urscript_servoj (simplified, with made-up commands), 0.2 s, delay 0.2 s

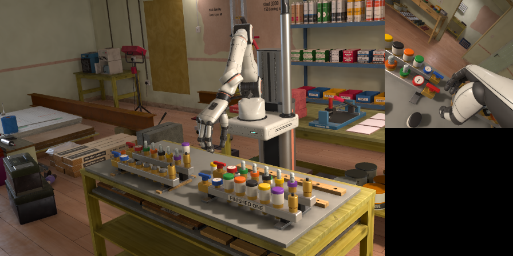R joints -30 25 93 -47 41 48, 685 298 186, 0 -1 -100, 100 -6 0, 48, tips 21 32 177, 34 101 179, 9 101 178, -14 57 94, -30 55 85. Torso joints 535. Base. Camera 1916 1473 742, -66 -70 -27, -71 70 -8
servoj([-0.5279, 0.4433, 1.6222, -0.8117, 0.7165, 0.8394])
rq_move(165)
set_thumb([0.021, 0.032, 0.177])
set_index([0.034, 0.101, 0.179])
set_middle([0.009, 0.101, 0.178])
set_ring([-0.014, 0.057, 0.094])
set_little([-0.030, 0.055, 0.085])
set_torso([0.535])
set_base([0.000, 0.000, 0.0000])

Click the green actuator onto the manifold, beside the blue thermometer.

servoj([-0.6668, 0.5032, 1.5870, -0.8330, 0.7155, 0.8957])
set_little([-0.030, 0.055, 0.084])
set_base([0.000, 0.000, -0.0001])
